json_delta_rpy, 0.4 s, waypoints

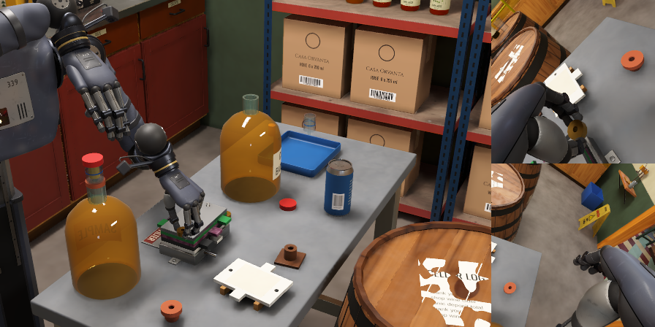R 494 34 459, 0 0 -100, 100 0 0, 96, tips 15 -12 123, 21 106 124, 4 106 125, -13 107 122, -28 104 102. L 456 226 111, 0 0 -100, -99 -12 0, 21, tips 14 -29 124, 24 -64 125, 6 -65 125, -10 -43 56, -22 -42 51. Camera 1517 -562 987, -65 60 -47, 68 73 0

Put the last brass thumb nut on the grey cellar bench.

{"right": {"position": {"x": -0.2, "y": 0.1, "z": 0.1}}, "left": {"position": {"x": 34.3, "y": -18.9, "z": -28.1}, "rotation": {"roll": 0.0, "pitch": -0.2, "yaw": -18.1}, "grip": 0.07, "thumb": {"thumb_x": 2.6, "thumb_y": -16.5, "thumb_z": -4.7}, "index": {"index_x": -1.2, "index_y": 8.0, "index_z": -2.8}, "middle": {"middle_x": -0.3, "middle_y": 6.9, "middle_z": -2.6}, "ring": {"ring_x": -0.1, "ring_y": -0.3, "ring_z": -0.2}, "little": {"little_x": 0.6, "little_y": 0.8, "little_z": 0.6}}}
